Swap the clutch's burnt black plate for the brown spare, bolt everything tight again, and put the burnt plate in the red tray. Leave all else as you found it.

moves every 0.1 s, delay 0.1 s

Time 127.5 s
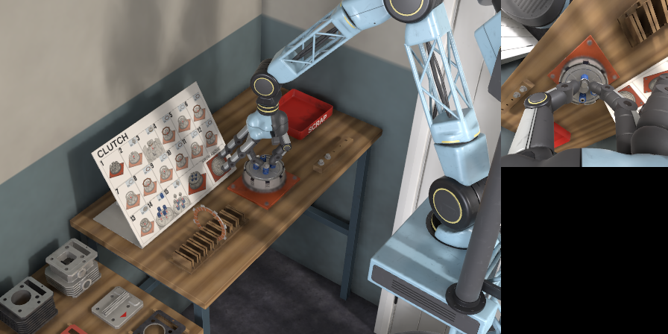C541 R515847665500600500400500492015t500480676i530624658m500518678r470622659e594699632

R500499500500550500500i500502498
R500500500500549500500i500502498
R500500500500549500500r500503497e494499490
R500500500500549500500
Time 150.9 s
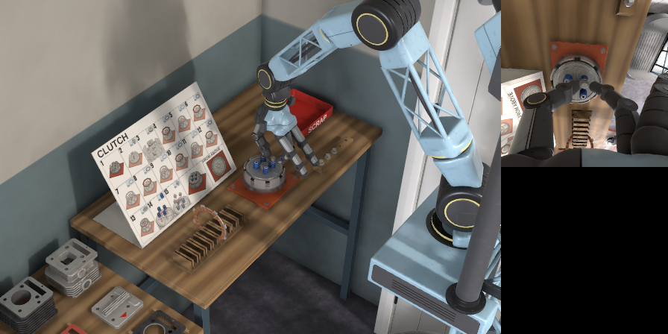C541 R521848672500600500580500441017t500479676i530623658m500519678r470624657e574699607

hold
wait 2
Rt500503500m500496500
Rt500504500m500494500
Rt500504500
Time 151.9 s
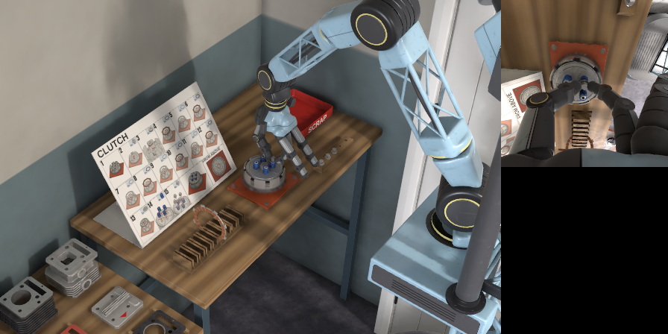C541 R521849672500600500580500440010t500482676i530623658m500515679r470624657e574700607

R500500500500463500500t500518492i500493506m500470485
R500500500500452500500i500493506m500472486r500492506
R500500500500450500500i500494504r500492506
R500500500500450501500i500495504m500475487r500492506
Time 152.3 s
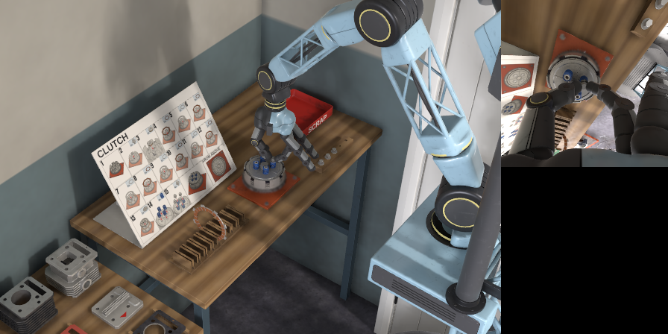C541 R521849672501600500598499480005t500483675i530615665m500511677r470618663e577699610

R500500500500450501500i500495503m500476488r500492505
R499500499500450500500i500494504r500492505
R499500499500451500500t500518492r500492505
R500500499500451500500i500495503r500492505
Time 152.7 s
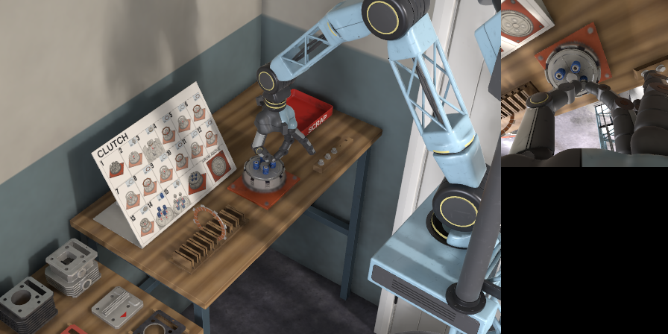C541 R521849672500600500587500549005t500483675i530608670m500512677r470608669e581698615

R500500499500450501500t500517492m500474488r500492504
R500500499500450500500e513500516
R500500499499450500500i500498501
R500500499499451500500i500498501r500496502
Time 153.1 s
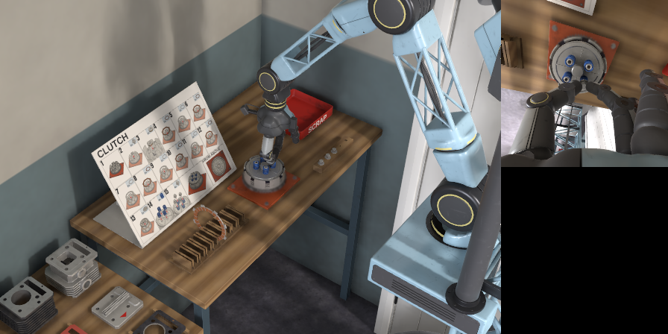C541 R521849672500600501535499594006t500484675i530603673m500513677r470599675e585698621

R500500499500451500500
R501500499500450500500
R501500499500450500500i500498501
R501500500499450500500
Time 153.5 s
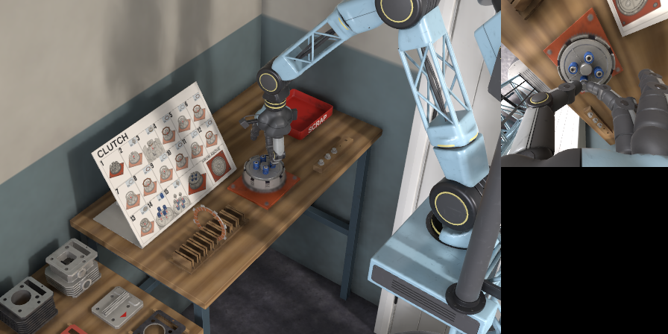C541 R521849672500600501466499594005t500484675i530602674m500513677r470595676e590698626

R501500500500451500500
R501501500500451500500
R501500499500450500500
R501500500500449499500
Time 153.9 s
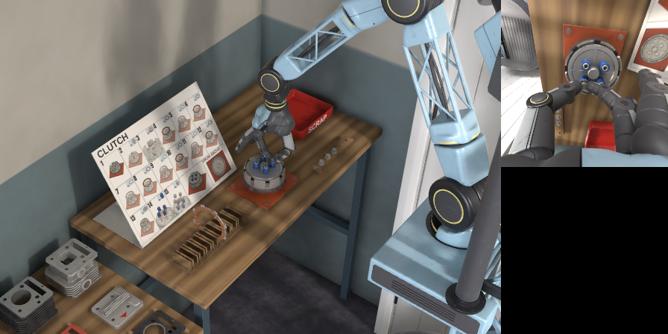C541 R521849672500600501413499550005t500484675i530600674m500513678r470595676e594699631

R501501500500449499500
R501501500500449500500e513505520
R501501500500449500500
R501501500500448500500
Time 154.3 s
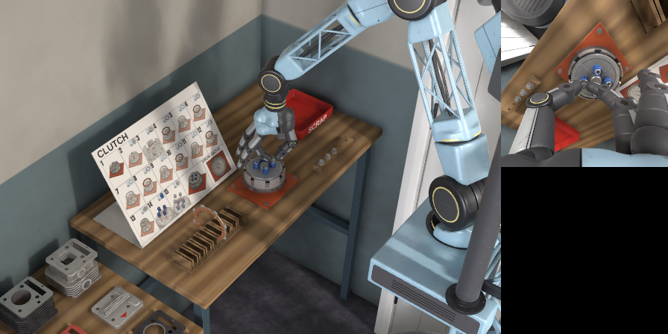C541 R521849671500600500402500480005t500484675i530600674m500513678r470595676e598700638

R500501500500448500500
R500501500500448500500
R500501500500449500500
R500501500500449499500
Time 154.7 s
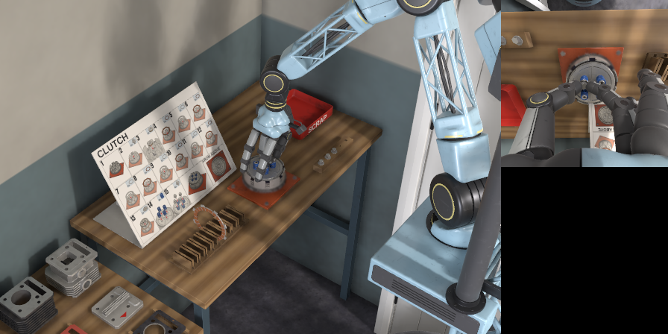C541 R521849671500600500441500419005t500484675i530600674m500513678r470595676e603703645

R500501500500448500500
R500501500500448500500e515513525
R500501500500452500500
R500501500500469500500
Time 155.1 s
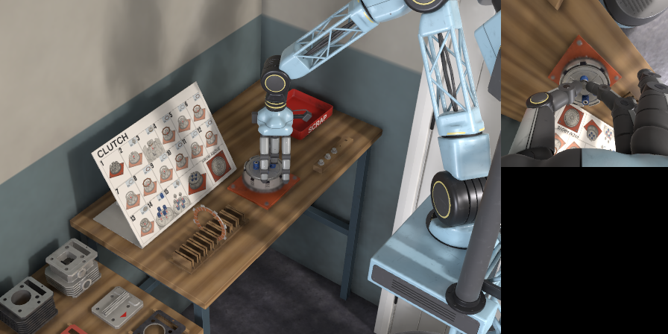C541 R521849671500600500510500401005t500484675i530600674m500512677r470595676e609707654

R499501500500487500500
hold
hold
R500499500t500513494i500499500m500480491
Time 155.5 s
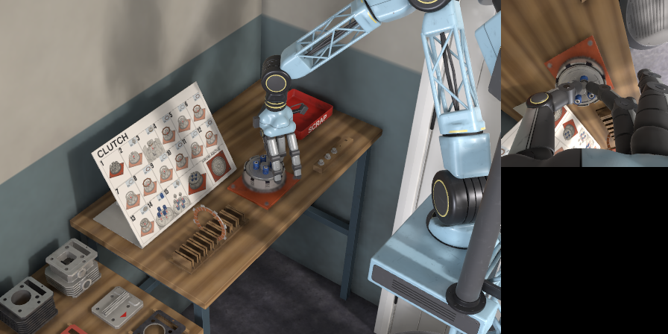C541 R521849671500600500538500408005t500484675i530600674m500512677r470595676e611709658

R500498500t500504498m500493497
R500496500t500499500i500501500m500501500
R499495500500504500500i500501500
R500496500500521500500t500499500
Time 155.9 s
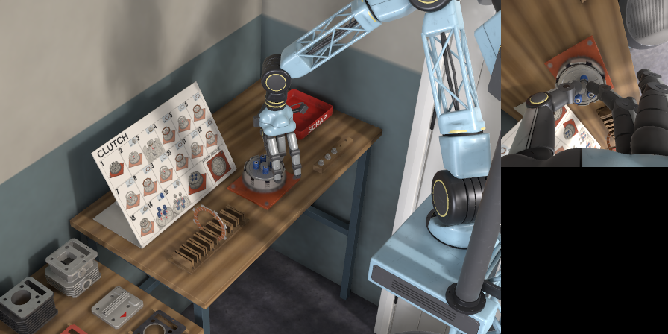C541 R521848671500600500538500407007t500483675i530600674m500514678r470595676e612709657

R500499500500539500500t500498500m500501500
R500500500500549500500t500498500m500502500
R500500499500551500500t500499500
R500500500500552500500i500503498m500502500r500504498
